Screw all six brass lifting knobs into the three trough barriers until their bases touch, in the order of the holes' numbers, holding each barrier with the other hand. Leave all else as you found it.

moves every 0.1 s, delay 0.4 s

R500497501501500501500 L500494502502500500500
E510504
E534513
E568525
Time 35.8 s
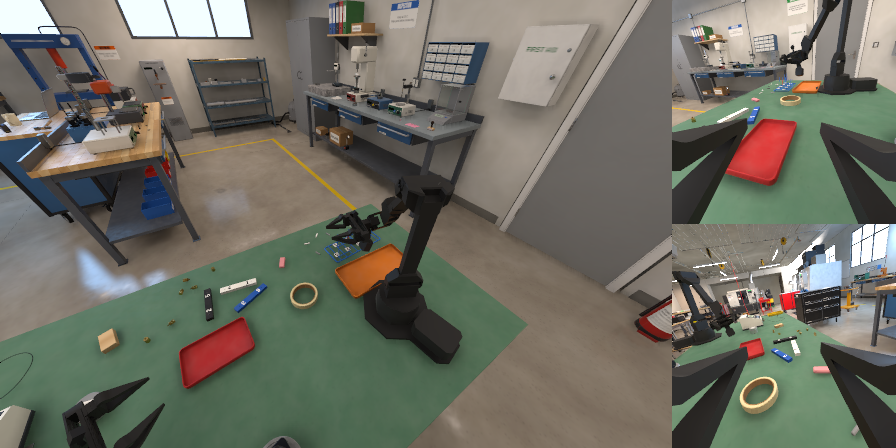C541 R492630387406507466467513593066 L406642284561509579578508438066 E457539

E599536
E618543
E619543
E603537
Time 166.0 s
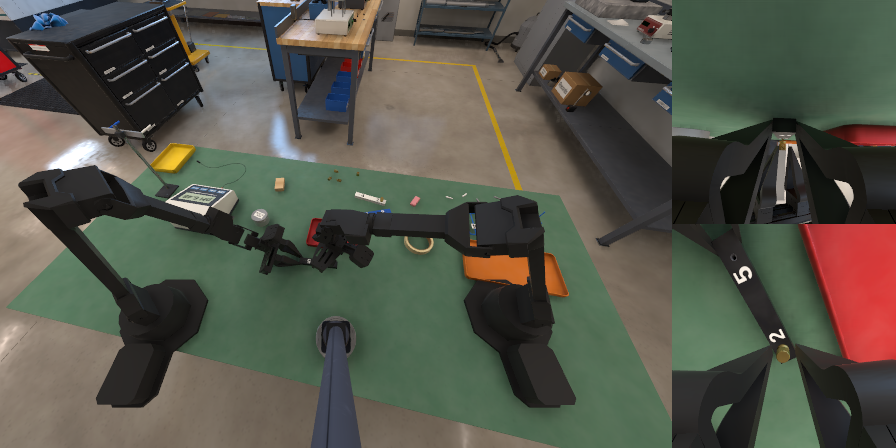C555 R495657327502600503549496587017 L472660330584553488512504599019 E500555

R497491502501549504500
R497491501501567505500
R497491501502574505500
R497491501502576505500
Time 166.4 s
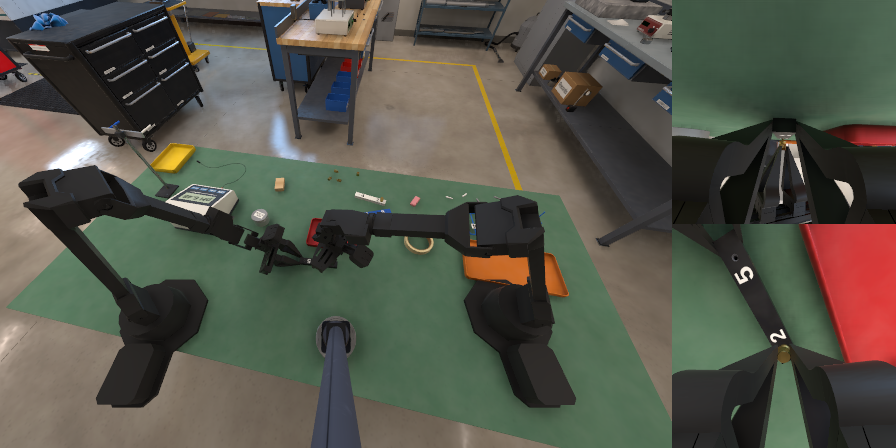C555 R495657327502600503549496587010 L472660330584553488512504599019 E500555

R497492501502576505500
R497492501502576505500
R497492501502577505500
R497492501502577505500
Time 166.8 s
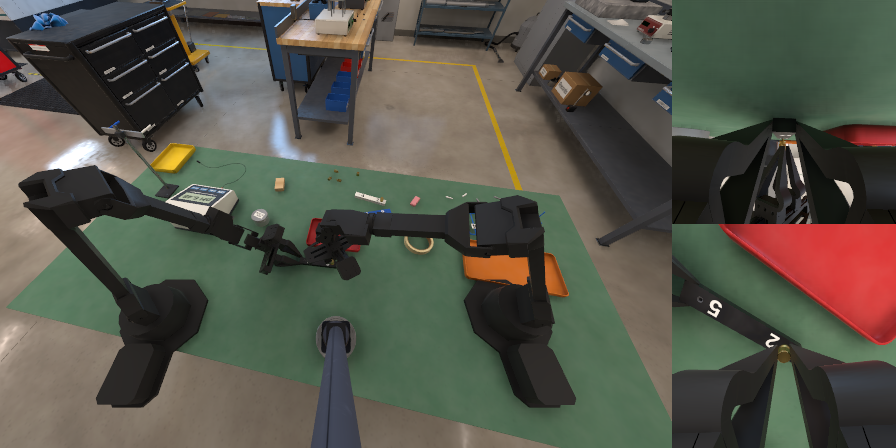C555 R495658327502600503592497539010 L472660330584553488512504599019 E500555

R497492501502577505500
R496492501502577505500
R496492501502577505500
R496492501502576505500
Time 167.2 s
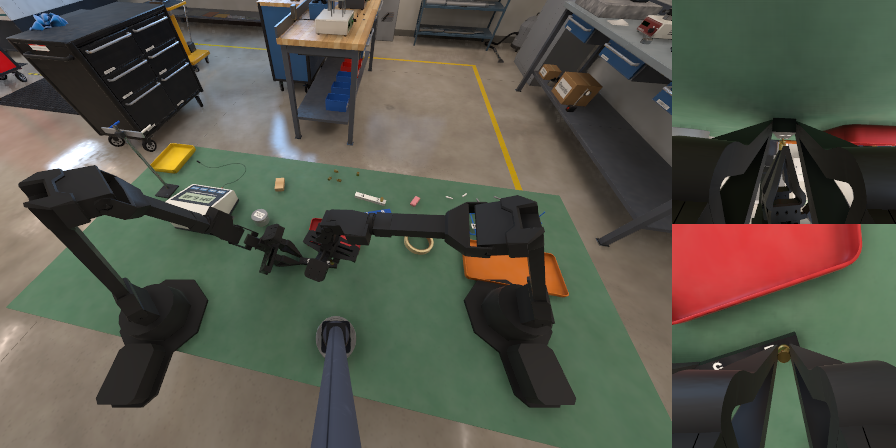C555 R495658327502600504588500453010 L472660330584553488512504599019 E500555

R496492501502576505500
R496492501502576505500
R496492501502577505500
R496492501502577505500
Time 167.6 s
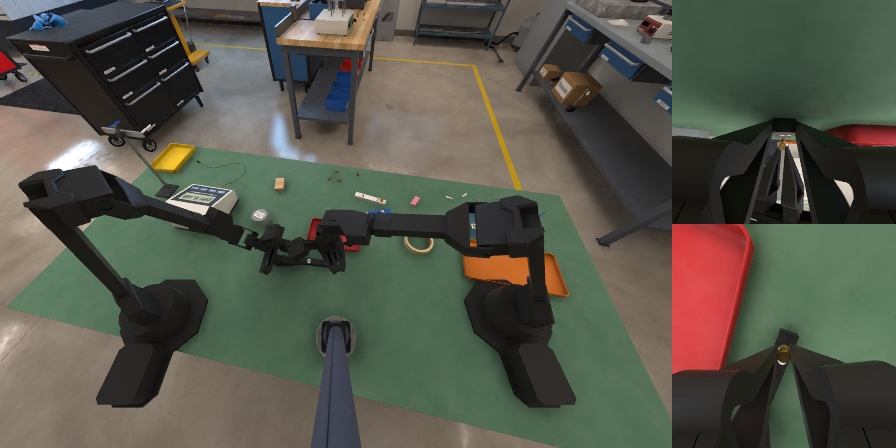C555 R495658327502600504517503402010 L472660330584553488512504599019 E500555

R496492501502577505500
R496492502502577505500
R496492502502576505500
R496492502501576505500
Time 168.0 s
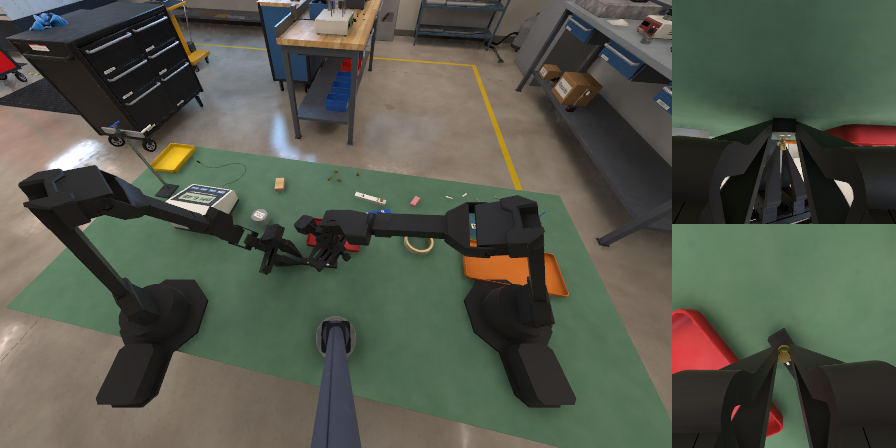C555 R495658327502600503434504425010 L472660330584553488512504599019 E500555

R496492501501577505500
R497492501501578505500
R497492501501578505500
R497492501501577505500
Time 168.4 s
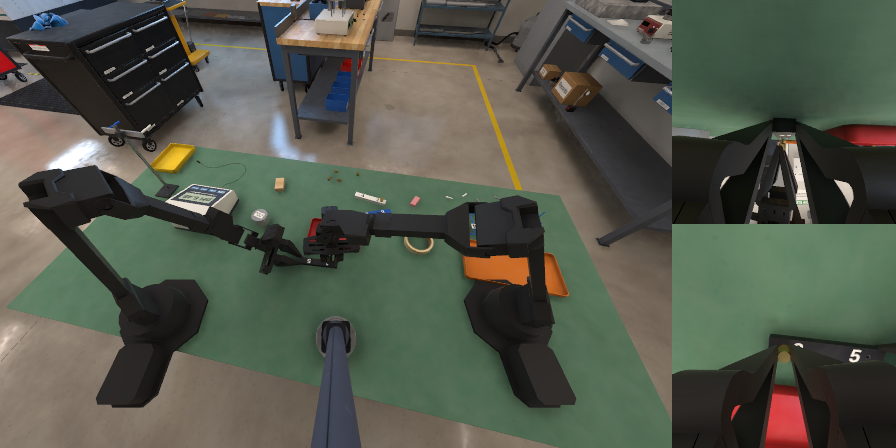C555 R495658326502600503400502504010 L472660330584553488512504599019 E500555

R497492501501573505511
R497492501501552504500
R497492501501528503500
hold
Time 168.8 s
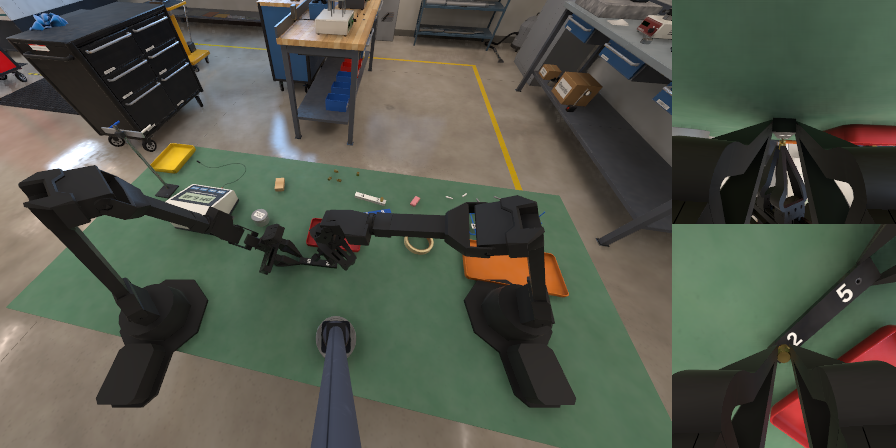C555 R495658327502600503441499581010 L472660330584553488512504599019 E500555

R498492501501499502500
R498492501501476501500
R497492501500451500500
R498492501500433499500
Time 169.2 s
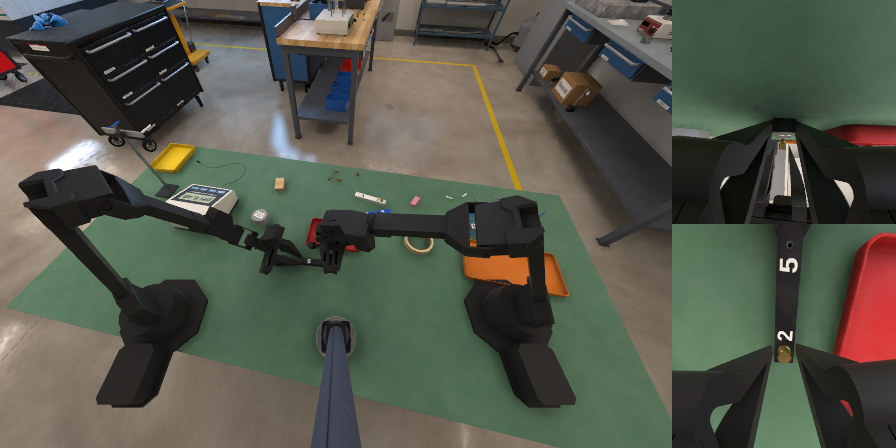C555 R494658327502600503503497600021 L472660330584553488512504599019 E500555

R498492501500426499500
R497492502500424499500
R497492502500423499500
R497492502500423499500
